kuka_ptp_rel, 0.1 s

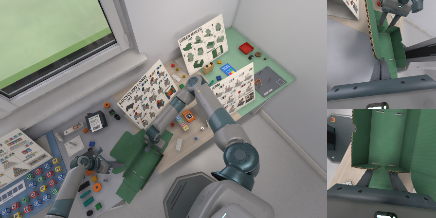R joints 66 43 -105 114 61 -63 -10, 470 -177 24, 1 13 -99, 100 -4 0, 55. L joints 82 22 -108 78 121 -66 -42, 565 25 133, -39 -36 -84, -91 2 42, 2. Torso joints 736. Base. Camera 211 -48 1197, 29 -31 -91, -84 -54 -8

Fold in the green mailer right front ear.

R: PTP_REL {A1 0.18, A2 0.05, A3 -0.09, A4 -0.22, A5 0.55, A6 0.38, A7 -0.32}
R: GRIP(44.4)
L: GRIP(0.0)
